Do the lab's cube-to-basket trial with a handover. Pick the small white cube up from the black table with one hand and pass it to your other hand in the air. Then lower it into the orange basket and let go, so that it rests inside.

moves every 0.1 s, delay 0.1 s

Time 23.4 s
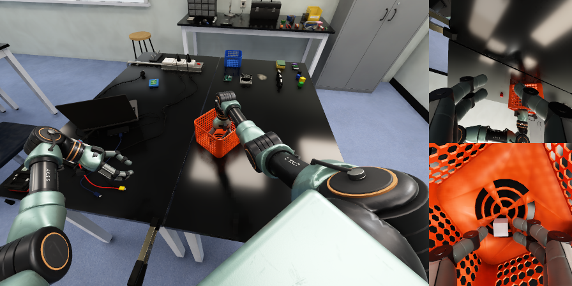C547 R506663412491600501595508529036t500473645i512526647m488526646e536599335 L420634347566574514469509595038t500529646i512473647m488473647e418591267

R500449498
R500446498
R500449498
R500456498
R500466498
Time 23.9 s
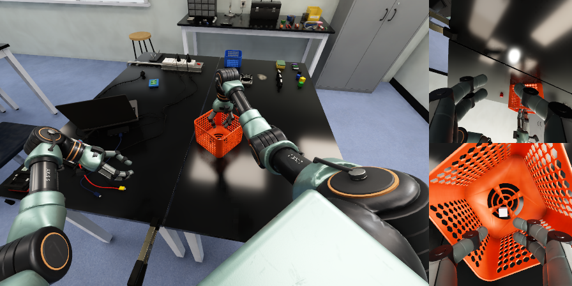C547 R506638412491600502595508529036t500473645i512526647m488526646e538596337 L420634347566574514469509595038t500529646i512473647m488473647e418591267

R500482498
hold
R500498498
hold
hold
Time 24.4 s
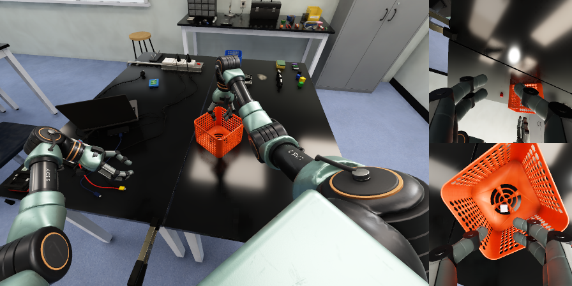C547 R506629412491600501595508529036t500473645i512526647m488526646e538593339 L420634347566574514469509595038t500529646i512473647m488473647e418591267

hold
hold
hold
hold
hold
